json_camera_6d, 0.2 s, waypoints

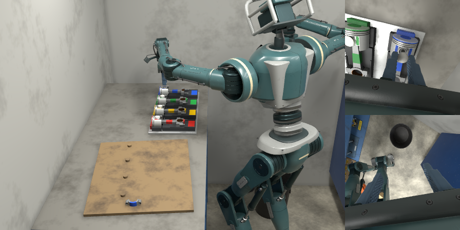R 601 -305 2251, 4 87 49, 82 -31 48, 80. L -42 -176 2251, 6 88 47, 9 -48 87, 20. Base. Camera 1025, -4 -88 -48
{"right": {"position": [0.601, -0.305, 2.251], "rotation": [-0.574, -0.376, 0.727, 0.818, -0.312, 0.484], "gripper": 0.080}, "left": {"position": [-0.042, -0.176, 2.251], "rotation": [-0.994, 0.010, 0.106, 0.089, -0.477, 0.875], "gripper": 0.020}, "base": [0.000, 0.000, 0.000]}

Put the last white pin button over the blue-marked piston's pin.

{"right": {"position": [0.601, -0.305, 2.251], "rotation": [-0.574, -0.376, 0.728, 0.818, -0.312, 0.484], "gripper": 0.080}, "left": {"position": [-0.041, -0.170, 2.255], "rotation": [-0.993, 0.028, 0.116, 0.089, -0.469, 0.879], "gripper": 0.000}, "base": [0.000, 0.000, 0.000]}
